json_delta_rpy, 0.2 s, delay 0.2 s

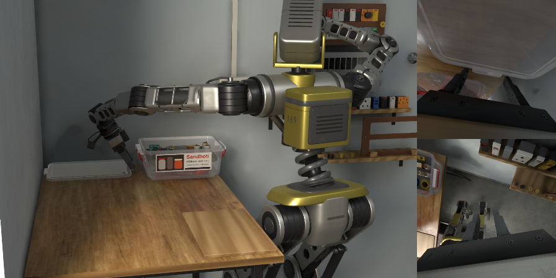R 270 -182 323, 16 5 -99, 26 -96 -1, 30. L 524 377 24, -11 -49 -87, 97 -23 1, 78. Base. Camera -1464 1024 594, 88 -42 -23, -43 -90 1

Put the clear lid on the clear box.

{"left": {"position": {"x": -0.7, "y": -0.3, "z": -0.5}}}
